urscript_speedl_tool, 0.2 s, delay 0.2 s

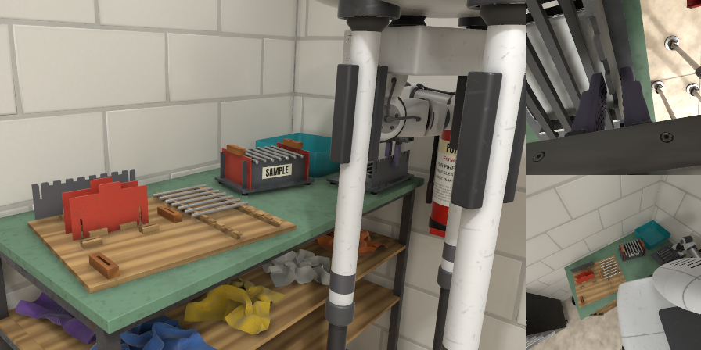R 426 333 1443, 0 100 0, 75 0 -67, 16. Base. Camera 413, 1 26 97, 100 -2 0

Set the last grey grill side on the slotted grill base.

speedl(in_tool([-0.005, -0.001, -0.098, 0.00, 0.00, 0.00]), a=5)
rq_move(218)
set_base([0.000, 0.000, 0.00])
